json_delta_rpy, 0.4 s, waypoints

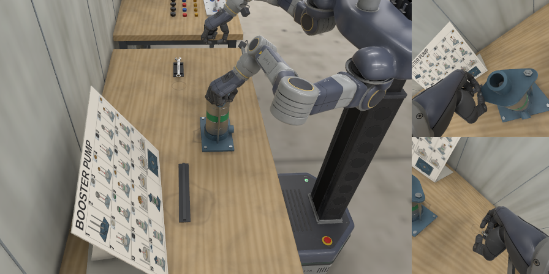R 458 -241 253, 0 0 -100, 100 9 0, 8, tips 17 31 106, 18 63 108, 6 43 74, -10 40 66, -22 39 59. L 460 60 200, 0 -1 -100, -99 -14 0, 2, tips 18 -35 105, 19 -59 107, 6 -44 66, -10 -41 59, -21 -40 53. Base. Camera 588 984 959, -6 -71 -70, -100 7 2

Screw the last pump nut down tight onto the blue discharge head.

{"right": {"position": {"x": 0.5, "y": 0.3, "z": -0.1}, "thumb": {"thumb_x": 0.0, "thumb_y": -0.1, "thumb_z": 0.0}, "index": {"index_x": -0.3, "index_y": -0.8, "index_z": -0.5}, "middle": {"middle_x": -0.2, "middle_y": -0.2, "middle_z": -0.1}, "ring": {"ring_x": 0.1, "ring_y": 0.4, "ring_z": 0.5}, "little": {"little_x": 0.5, "little_y": -0.8, "little_z": 0.5}}, "left": {"position": {"x": 2.5, "y": 0.0, "z": -3.6}, "rotation": {"roll": 0.0, "pitch": 0.1, "yaw": -33.9}, "grip": 0.00, "thumb": {"thumb_x": 1.1, "thumb_y": -14.9, "thumb_z": -8.0}, "index": {"index_x": 2.7, "index_y": 14.0, "index_z": -8.0}, "middle": {"middle_x": 0.0, "middle_y": -0.1, "middle_z": 0.0}, "ring": {"ring_x": -0.6, "ring_y": -1.3, "ring_z": -0.9}, "little": {"little_x": 0.4, "little_y": 0.6, "little_z": 0.6}}, "base": {"forward": 0.1, "left": 0.2, "turn_left": 0.0}}
